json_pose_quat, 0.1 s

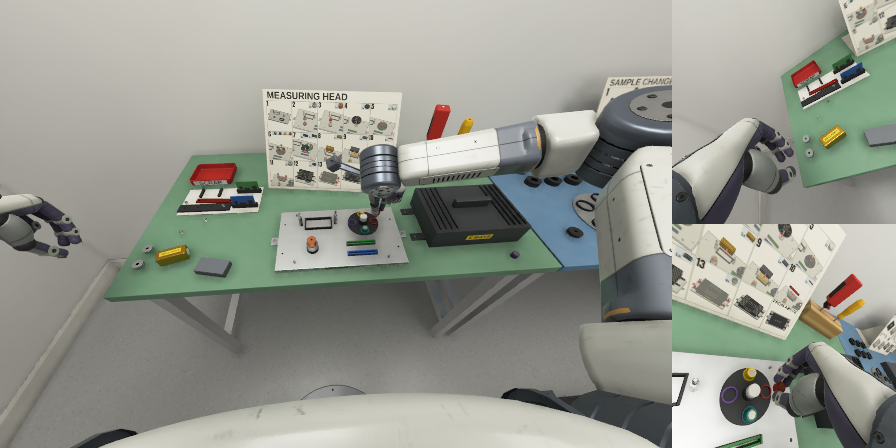R 545 -151 80, 0 -1 -100, 86 -52 0, 10, tips 14 33 125, 24 57 126, 6 59 125, -10 42 59, -21 40 54. L 395 455 188, 0 1 -100, -98 -21 0, 12, tips 15 -33 124, 24 -61 126, 6 -61 125, -10 -40 66, -22 -39 60. Base. Head -5 49. Camera 128 -5 510, 65 -5 -76, -8 -100 0
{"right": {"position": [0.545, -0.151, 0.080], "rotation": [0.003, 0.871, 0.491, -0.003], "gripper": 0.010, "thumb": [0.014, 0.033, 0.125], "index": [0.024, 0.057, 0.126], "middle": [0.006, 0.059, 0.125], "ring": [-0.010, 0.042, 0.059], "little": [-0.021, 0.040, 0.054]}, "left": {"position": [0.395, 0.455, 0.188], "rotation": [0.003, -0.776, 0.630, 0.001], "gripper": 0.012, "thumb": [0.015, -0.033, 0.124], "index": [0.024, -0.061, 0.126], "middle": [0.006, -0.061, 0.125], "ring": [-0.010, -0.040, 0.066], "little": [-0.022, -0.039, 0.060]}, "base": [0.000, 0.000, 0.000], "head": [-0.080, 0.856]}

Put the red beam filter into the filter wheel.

{"right": {"position": [0.546, -0.147, 0.059], "rotation": [0.000, 0.867, 0.499, -0.001], "gripper": 0.000, "thumb": [0.016, 0.040, 0.123], "index": [0.023, 0.052, 0.124], "middle": [0.006, 0.056, 0.124], "little": [-0.021, 0.040, 0.053]}, "left": {"gripper": 0.013, "index": [0.024, -0.061, 0.125], "little": [-0.021, -0.039, 0.060]}}
